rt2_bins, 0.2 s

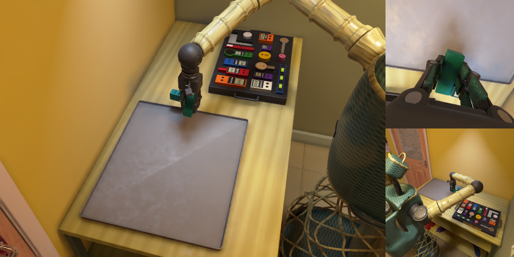R 731 -34 902, 0 1 -100, 100 2 0, 36. Base. Camera 326 936 1899, 26 -63 -73, -93 -38 0

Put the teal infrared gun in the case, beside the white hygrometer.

0 129 103 136 128 128 99 187 128 128 128
